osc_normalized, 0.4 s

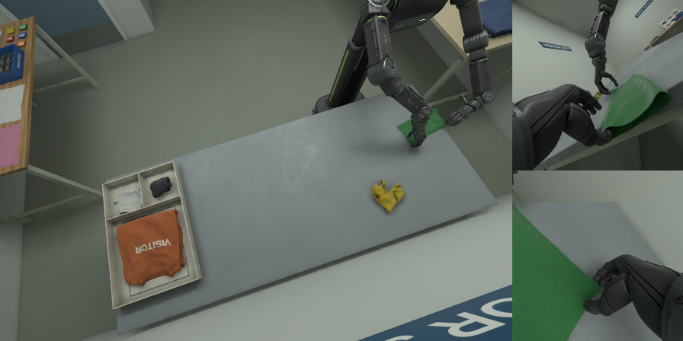R 585 -45 21, -13 -3 -99, 96 24 -13, 34, tips 13 16 105, 18 62 105, 3 63 105, -10 63 102, -23 65 92. L 544 183 20, 21 -61 -77, -25 72 -64, 40, tips 13 -13 105, 18 -66 105, 3 -66 105, -10 -66 102, -23 -68 92. Base. Camera 953 -946 1187, -36 3 -93, 27 96 -7

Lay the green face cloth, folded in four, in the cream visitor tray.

[0.004, -0.119, 0.265, 0.052, -0.181, 0.198, 0.16, 0.000, 0.000, 0.000, 0.000, 0.000, 0.000, 0.000, 0.000, 0.000, 0.000, 0.000, 0.000, 0.000, 0.000, 0.000, -0.073, 0.148, -0.014, -0.029, -0.009, 0.001, -0.10, 0.000, 0.000, 0.000, 0.000, 0.000, 0.000, 0.000, 0.000, 0.000, 0.000, 0.000, 0.000, 0.000, 0.000, 0.000, 0.000, 0.000, 0.000]
